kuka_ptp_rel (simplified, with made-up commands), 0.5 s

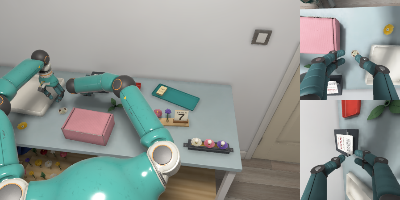R joints 125 21 -116 58 73 -62 -82, 737 -42 132, 69 -29 -67, -63 23 -74, 22, tips 0 -20 145, 12 19 147, -12 18 146. L joints 124 40 -100 51 -64 87 95, 639 134 187, 0 1 -100, 49 87 1, 23, tips 0 21 145, 12 -20 147, -12 -19 147. Torso joints 426. Base. Camera -345 -63 1068, 67 -20 -71, -29 -96 0

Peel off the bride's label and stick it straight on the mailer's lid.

R: PTP_REL {A1 -1.28, A2 -2.47, A3 -3.88, A4 0.53, A5 -7.30, A6 -0.19, A7 8.28}
L: PTP_REL {A1 -0.08, A2 -0.06, A3 0.08, A4 -0.33, A5 0.06, A6 0.00, A7 -0.09}
L: GRIP(23.9)
